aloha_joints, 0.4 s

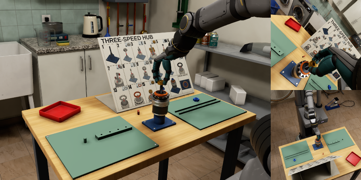R joints -48 -1 -61 112 13 33 -22, 490 -65 157, 0 0 -100, 100 0 0, 19, tips 13 24 104, 20 56 105, 6 56 105. Torso joints 530. Base. Camera -108 461 422, 76 -54 -36, -57 -82 3
[-0.831, -0.013, -1.058, 1.950, 0.221, 0.581, -0.376, 0.24, 0.013, 0.024, 0.104, 0.020, 0.056, 0.105, 0.006, 0.056, 0.105, 0.530, 0.000, 0.000, 0.000]

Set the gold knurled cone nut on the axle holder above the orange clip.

[-0.829, -0.008, -1.060, 1.963, 0.238, 0.568, -0.392, 0.05, 0.014, 0.036, 0.100, 0.019, 0.051, 0.103, 0.005, 0.049, 0.103, 0.530, 0.000, 0.000, 0.000]
